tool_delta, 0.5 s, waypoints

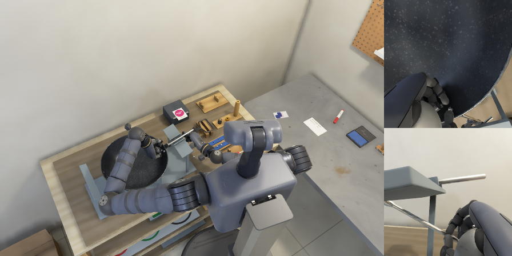R -34 1370 997, -81 53 25, -19 -64 75, 0, tips 18 40 105, 19 54 108, 7 45 63, -11 43 56, -22 42 51. L -127 1299 909, 69 49 53, 28 -86 43, 4, tips 18 -33 106, 18 -60 107, 6 -43 74, -10 -41 66, -21 -38 59. Base. Camera 1478, 1 78 62, 100 -2 0

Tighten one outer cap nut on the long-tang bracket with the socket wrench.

R500503499463498493500t505526480i509471469r501499500l501499500 L499501501500498465501t500500500i501502500m500500500r500500499l500500500 B500500500
